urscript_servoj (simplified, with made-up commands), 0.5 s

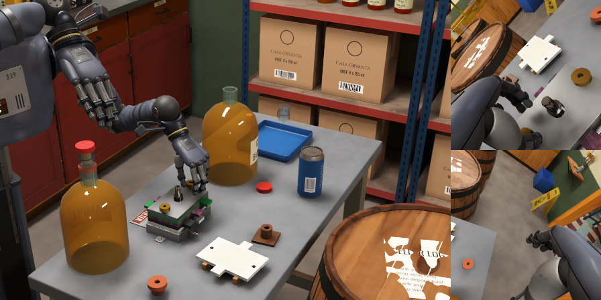R joints 116 13 -80 96 -100 98 -99, 493 33 460, 0 0 -100, 100 0 0, 96, tips 15 -12 123, 21 106 124, 4 106 125, -13 107 122, -28 104 102. L joints -18 28 20 132 33 -78 5, 395 354 100, 6 0 -100, -100 1 -6, 39, tips 16 -18 124, 23 -72 125, 6 -72 126, -10 -40 66, -22 -39 59. Torso joints 818. Camera 1517 -563 987, -65 60 -47, 68 73 0
right: servoj([2.0203, 0.2321, -1.3963, 1.6795, -1.7481, 1.7175, -1.7240])
right: rq_move(0)
right: set_thumb([0.015, -0.012, 0.123])
right: set_index([0.021, 0.106, 0.124])
right: set_middle([0.004, 0.106, 0.125])
right: set_ring([-0.013, 0.107, 0.122])
right: set_little([-0.028, 0.104, 0.102])
left: servoj([-0.3128, 0.4956, 0.3567, 2.3114, 0.5805, -1.3588, 0.0894])
left: rq_move(151)
left: set_thumb([0.016, -0.018, 0.124])
left: set_index([0.023, -0.072, 0.125])
left: set_middle([0.006, -0.072, 0.126])
left: set_ring([-0.010, -0.040, 0.066])
left: set_little([-0.022, -0.039, 0.059])
set_torso([0.818])

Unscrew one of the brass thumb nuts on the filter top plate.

right: servoj([2.0210, 0.2349, -1.3950, 1.6840, -1.7470, 1.7185, -1.7219])
left: servoj([-0.2880, 0.5418, 0.4061, 2.2277, 0.6557, -1.3330, 0.0411])
left: rq_move(164)
left: set_thumb([0.014, -0.023, 0.124])
left: set_little([-0.022, -0.040, 0.059])
